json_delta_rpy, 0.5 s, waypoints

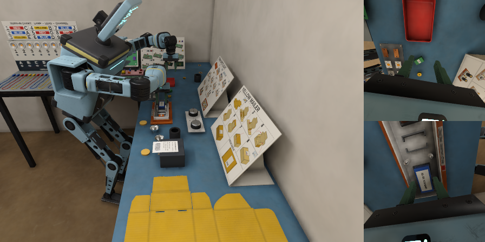R 403 68 55, 1 -1 -100, -96 -26 0, 44. L 389 390 153, 1 0 -100, 100 9 1, 52. Base. Camera 773 -1098 700, -16 82 -55, 98 20 1

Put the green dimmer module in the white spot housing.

{"right": {"position": {"x": -0.2, "y": -101.7, "z": 58.3}, "rotation": {"roll": -0.1, "pitch": 0.5, "yaw": -0.5}}, "left": {"position": {"x": -3.5, "y": -60.4, "z": -85.5}, "rotation": {"roll": -0.5, "pitch": -0.3, "yaw": 35.5}, "grip": 0.53}, "base": {"forward": 0.0, "left": -0.1, "turn_left": 0.0}}
